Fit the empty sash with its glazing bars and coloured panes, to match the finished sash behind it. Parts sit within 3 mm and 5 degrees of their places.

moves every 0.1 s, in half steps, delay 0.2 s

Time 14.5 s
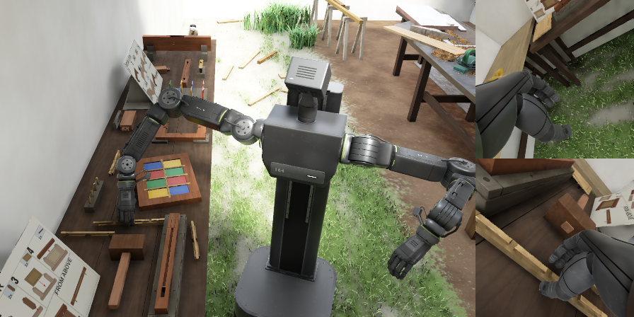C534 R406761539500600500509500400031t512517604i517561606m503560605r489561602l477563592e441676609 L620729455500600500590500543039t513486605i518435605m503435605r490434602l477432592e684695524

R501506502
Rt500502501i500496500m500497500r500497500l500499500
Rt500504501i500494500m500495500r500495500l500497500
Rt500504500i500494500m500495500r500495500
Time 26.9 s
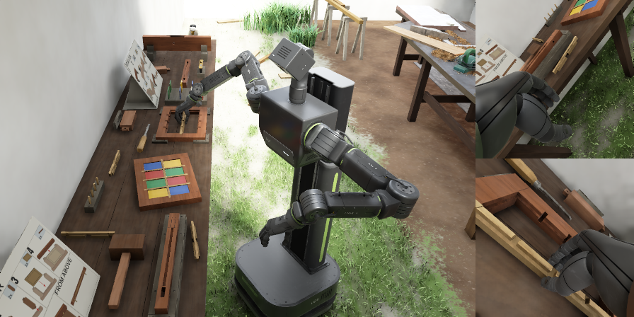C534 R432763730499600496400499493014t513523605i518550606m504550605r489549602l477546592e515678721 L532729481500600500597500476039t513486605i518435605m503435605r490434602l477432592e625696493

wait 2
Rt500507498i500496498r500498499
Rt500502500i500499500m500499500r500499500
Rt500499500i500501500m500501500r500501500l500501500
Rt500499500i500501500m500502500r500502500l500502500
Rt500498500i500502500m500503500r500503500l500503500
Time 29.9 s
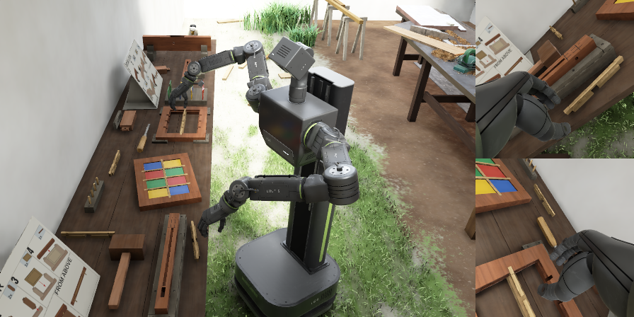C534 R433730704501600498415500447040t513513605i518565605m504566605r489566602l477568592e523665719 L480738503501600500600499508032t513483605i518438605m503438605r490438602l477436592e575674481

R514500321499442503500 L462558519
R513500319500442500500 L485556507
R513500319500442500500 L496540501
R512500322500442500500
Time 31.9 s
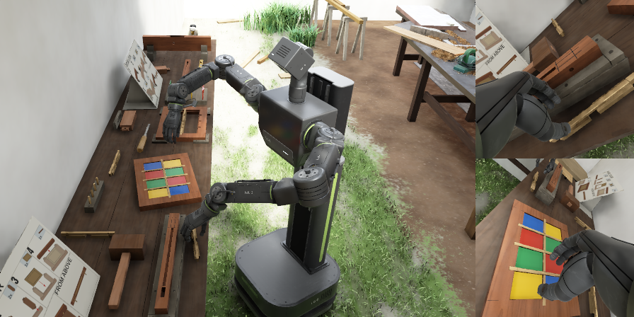C534 R437730634500600500478500402040t513513605i518565605m504566605r489566602l477568592e489679713 L467749508500600500598500518032t513483605i518438605m503438605r490438602l477436592e556679484

L507522502t500499500i500501500r500501500l500501500
L509546503501498502500m500501500e494522500
L509564503
L507566502
L507562502
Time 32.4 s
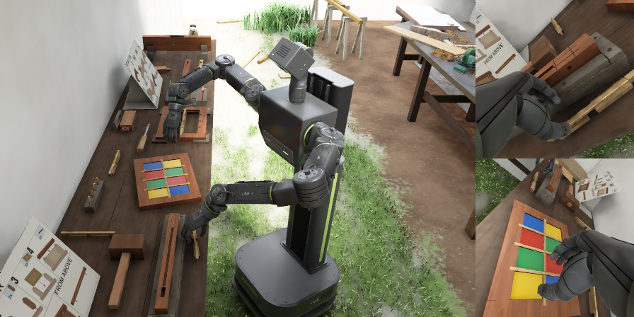C534 R437730634500600500478500402040t513513605i518565605m504566605r489566602l477568592e489679713 L468752509500600500598500518031t513482605i518439605m503438605r490439602l477437592e555680484

L504554501
L504536501
Lt500495500i500505500m500505500r500505500l500505500
hold
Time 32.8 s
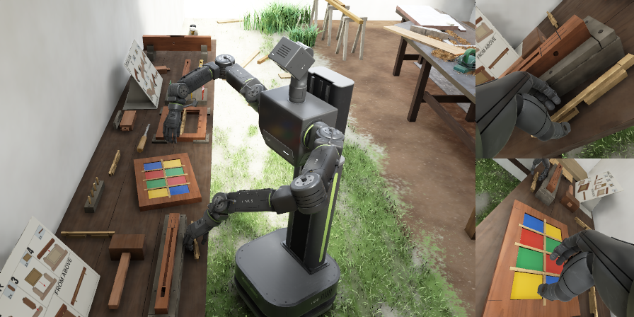C534 R438730634500600500478500402040t513513605i518565605m504566605r489566602l477568592e489679713 L469761509499600500598501519030t513482605i518439605m503440605r490439602l477437592e554685484

L500506500t500495500i500505500m500505500r500505500l500505500
L500500500499500498500t500495500i500505500m500505500r500505500l500505500
Lt500496500i500505500m500505500r500505500l500505500
Lt500496500i500505500m500505500r500505500l500505500
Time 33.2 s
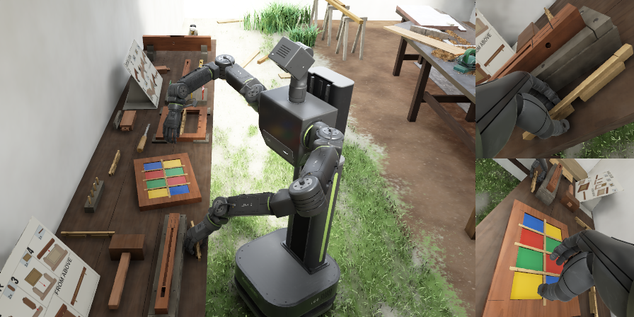C534 R437730634500600500478500402040t513513605i518565605m504566605r489566602l477568592e489679713 L468765509500600500598500519020t513478605i518444605m503445605r490444602l477442592e554687485

Lt500501500m500500499r500505500l500505500
Lt500494498i500502499m500501499r500505500l500505500
Lt501489497i500504498m500501499
Lt501488497m500502500r500502499
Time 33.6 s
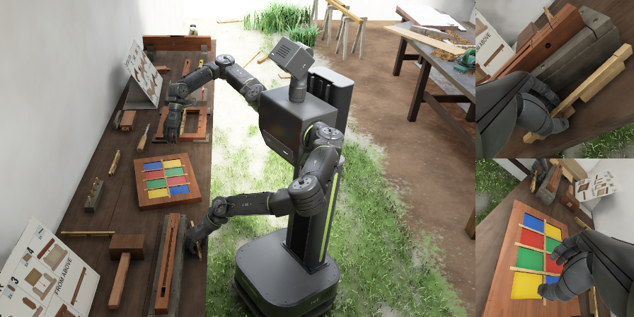C534 R437730634500600500478500402040t513513605i518565605m504566605r489566602l477568592e489679713 L468764509500600500598500519016t513476605i518448606m503449606r490449602l477448592e553687485

Lr500502499
Lt499491497
Li500506499m500502499
hold
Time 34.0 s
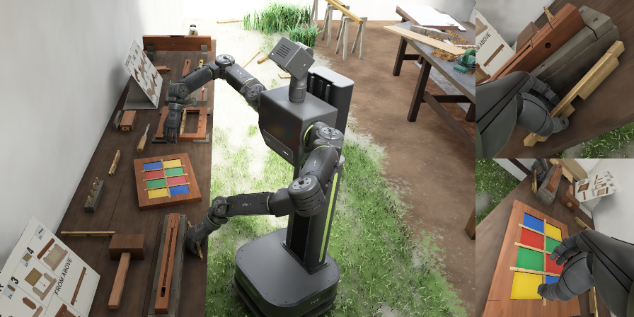C534 R437730634500600500478500402040t513513605i518565605m504566605r489566602l477568592e489679713 L468764509500600500598500519014t514475605i518447605m503449605r489451602l477451592e553687485

hold
L502478499
L502456499
L503428501e510454499
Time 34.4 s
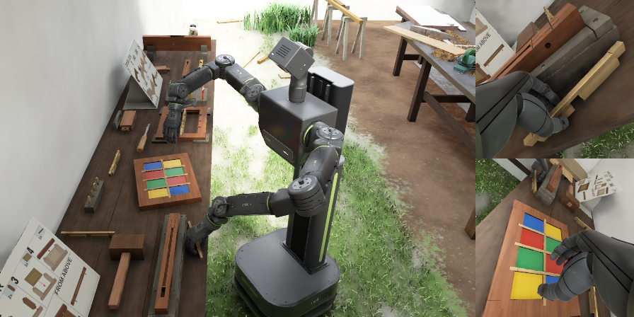C534 R437730634500600500478500402040t513513605i518565605m504566605r489566602l477568592e489679713 L468764509500600500598500519014t514475604i518448606m503449605r489451602l477451592e553687485

Re497502499 L504406501501506502500
L504384501501518508500
L503370501500534515500
L495374504503550522500
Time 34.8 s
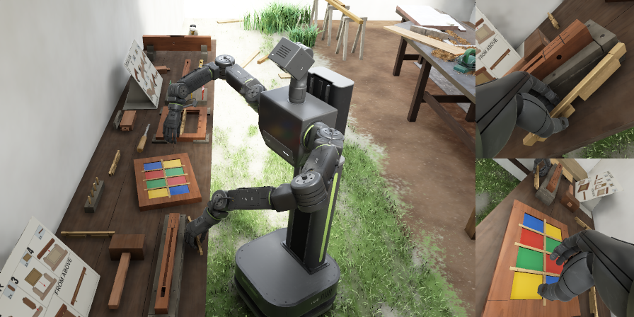C534 R437730634500600500478500402040t513513605i518565605m504566605r489566602l477568592e489679713 L468756509500600500598500518014t513475604i518448606m503449605r489451602l477451592e555682484

L482388508502562527500
L460416513503568530500
L441444519502570533500
L426470524502570533500
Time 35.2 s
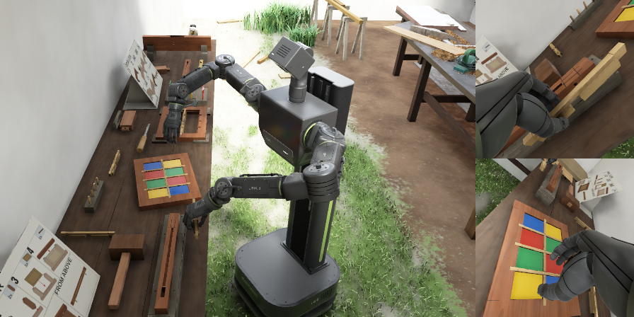C534 R437730634500600500478500402040t513513605i518565605m504566605r489566602l477568592e489679713 L467737510491600502600509496014t513475604i518448606m503449605r489451602l477451592e562673483

L420486526500568534500
L428496525501560529500
L445500520502548525500t498491498m500502499
L466500513503530516500
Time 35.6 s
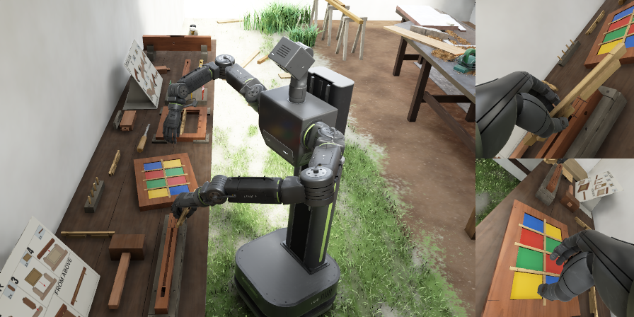C534 R437730634500600500478500402040t513513605i518565605m504566605r489566602l477568592e489679713 L456730513477597509588525460014t513475604i518448606m503449605r489451602l477451592e558679484

L485500507
hold
hold
hold
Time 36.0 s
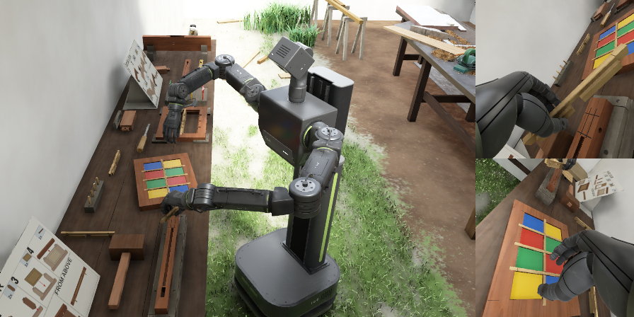C534 R437730634500600500478500402040t513513605i518565605m504566605r489566602l477568592e489679713 L449730516470594516575534444014t513475605i518448606m503449605r489451602l477451592e552690486

hold
B500499498
B500497492
B500495482
B500491471
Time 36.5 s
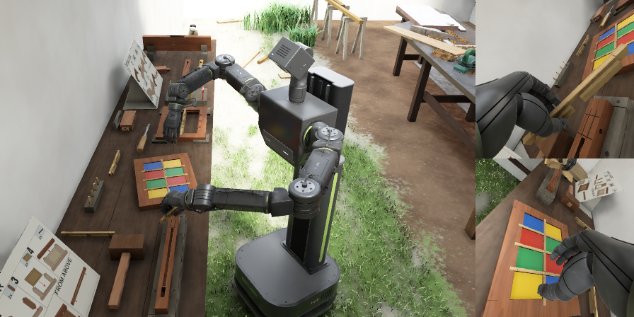C534 R437730634500600500478500402040t513513605i518565605m504566605r489566602l477568592e489679713 L448730516469594516575534443014t513476605i518448606m503449605r489451602l477451592e551690486

B500488462
B500485453
B500483445
B500480437
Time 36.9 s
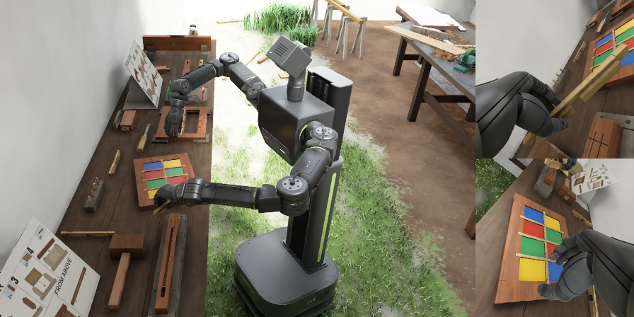C534 R438730646500600500471500404040t513513605i518565605m504566605r489566602l477568592e495679721 L440730528470594518570534438014t513476605i518448606m503449605r489451602l477451592e541690490

B499478431
B499477425
B499475421
B499474417
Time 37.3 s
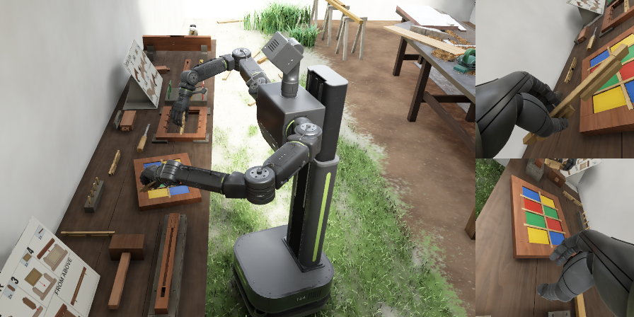C534 R442730675500600500455500411040t513513605i518565605m504566605r489566602l477568592e511679739 L424730558474594523559534427014t513476605i518448606m503449605r489451602l477451592e517690504

B498473415
B498473413
B499473414
B499474415
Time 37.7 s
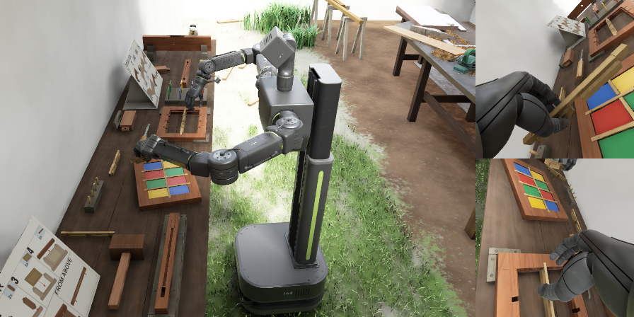C534 R456730712500600500436500423040t513513605i518565605m504566605r489566602l477568592e538679758 L411730603480594528540534415014t513476605i518448606m503449605r489451602l477451592e489690528

B499474418
B499475422
B499477427
B499479432
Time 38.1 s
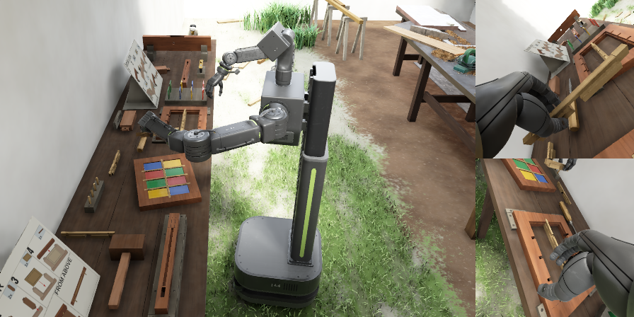C534 R476730743500600500421500439040t513513605i518565605m504566605r489566602l477568592e570679771 L409730645487594532521534408014t513476605i518448606m503449605r489451602l477451592e466690559

B499481439
B500483447
B500486455
B500489464
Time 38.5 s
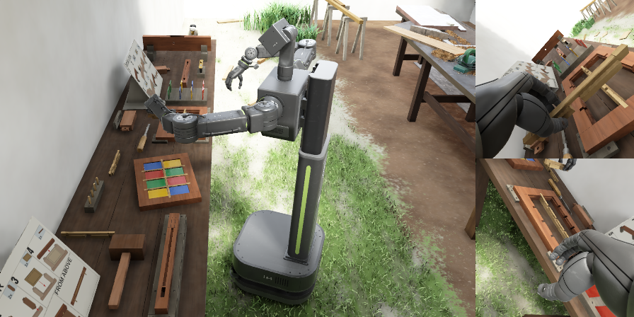C534 R504730769500600500409500458040t513513605i518565605m504566605r489566602l477568592e597679776 L416730689494594534500534406014t513476605i518448606m503449605r489451602l477451592e454690588

B500492474
B500495484
hold
hold
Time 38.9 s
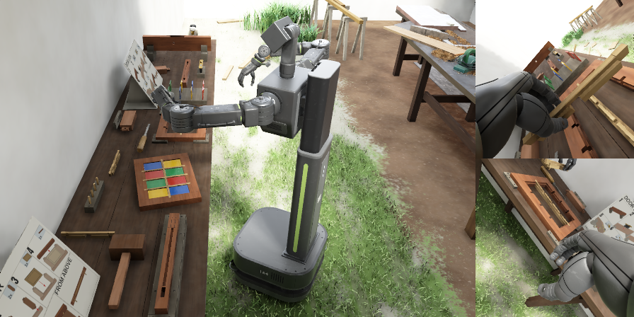C534 R519730780500600500405500468040t513513605i518565605m504566605r489566602l477568592e612679776 L423730709498594534490534406014t513475605i518448606m503449605r489451602l477451592e450690605

hold
hold
hold
L502502499
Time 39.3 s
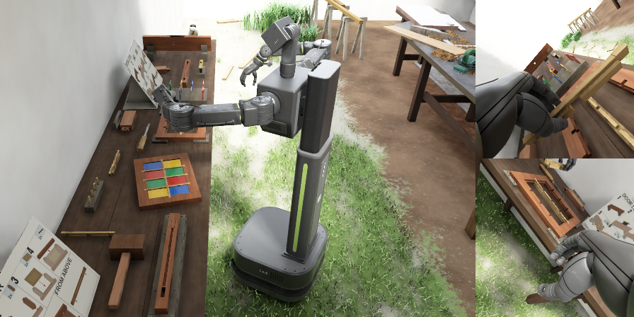C534 R520730780500600500405500469040t513513605i518565605m504566605r489566602l477568592e614679776 L424730711498594535489534407014t513475605i518448606m503449605r489451602l477451592e450690607

L504518499t500491498i499505498
L505542503499498498500
L509576508499498496500
L510604511499496496500
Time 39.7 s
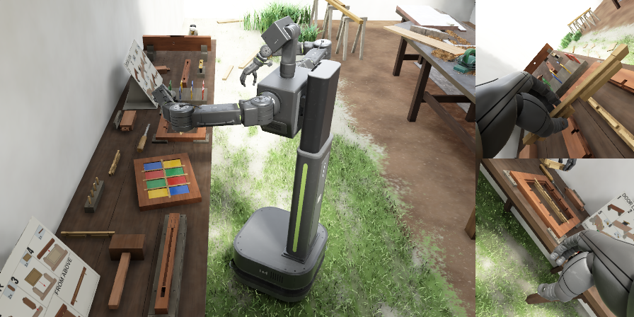C534 R520730781500600500405500469040t513513605i518565605m504566605r489566602l477568592e614679776 L424730711498594534489534407014t513476605i518448606m503449605r489451602l477451592e450690607

L513614513499498496500e506562525
L511606509e507558523
L510586505499498498500e506544519
L505564503
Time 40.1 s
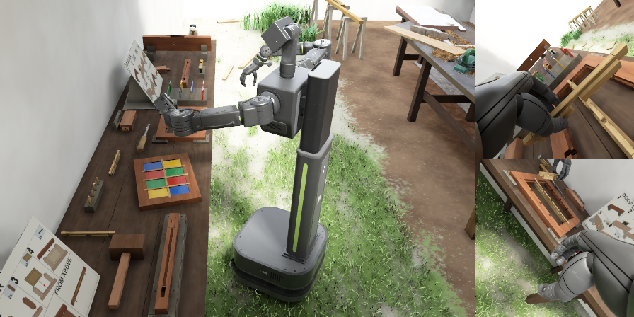C534 R520730781500600500405500469040t513513605i518565605m504566605r489566602l477568592e614679776 L425744713500594534491534406014t513476605i517448605m503449605r489451602l477451592e450698610

L502538499
hold
hold
L501500497
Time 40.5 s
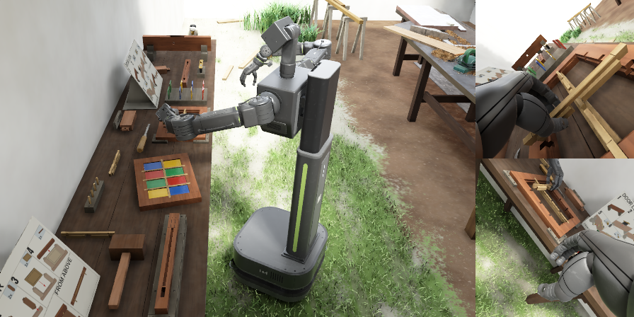C534 R520730781500600500405500469040t513513605i518565605m504566605r489566602l477568592e614679776 L426756714500594533492533406014t513476605i517448605m503449605r489451602l477451592e451704612

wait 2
L501500497
L501502497498500501500
L501504497
L501506497499502503500
L501506497
